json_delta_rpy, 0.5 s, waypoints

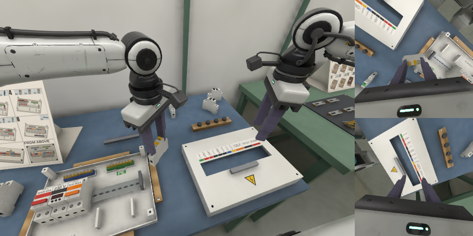R 360 -354 163, 0 0 -100, 84 -54 0, 55. L 425 -47 133, 2 -2 -100, -69 72 -2, 44. Base. Camera 150 -26 473, 71 -23 -67, -30 -95 0

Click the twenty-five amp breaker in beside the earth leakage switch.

{"right": {"position": {"x": 0.0, "y": 0.1, "z": -0.2}, "rotation": {"roll": -0.1, "pitch": 0.0, "yaw": 0.0}}, "left": {"position": {"x": -13.0, "y": 75.0, "z": 3.3}, "rotation": {"roll": -0.6, "pitch": -0.5, "yaw": -53.8}, "grip": 0.27}}
